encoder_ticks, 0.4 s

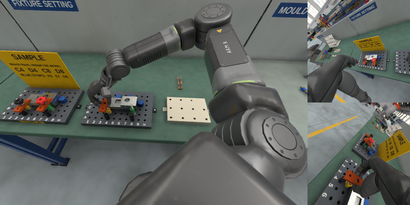R joints 105 42 -114 111 78 -38 27, 457 -82 112, 0 0 -100, 65 76 0, 23, tips 15 25 124, 24 63 126, 6 63 125, -10 43 56, -22 42 51. L joints 120 42 -72 103 87 -104 61, 429 165 429, 0 0 -100, -100 0 0, 96, tips 15 12 123, 21 -106 124, 4 -106 125, -13 -107 122, -28 -104 102. Torso joints 340. Base. Head -38 51. Camera 58 -47 545, 48 -39 -79, -62 -79 1
3243,2523,746,3313,2937,1616,2353,23,15,25,124,24,63,126,6,63,125,-10,43,56,-22,42,51,3413,2521,1225,3225,3040,869,2737,96,15,12,123,21,-106,124,4,-106,125,-13,-107,122,-28,-104,102,340,0,0,2048,1614,2631

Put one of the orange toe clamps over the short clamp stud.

3232,2521,744,3310,2922,1623,2359,8,17,48,118,22,53,123,5,51,120,-11,42,56,-21,42,51,3413,2521,1225,3225,3040,869,2738,96,15,12,123,21,-106,124,4,-106,125,-13,-107,122,-28,-104,102,340,0,0,2048,1613,2631
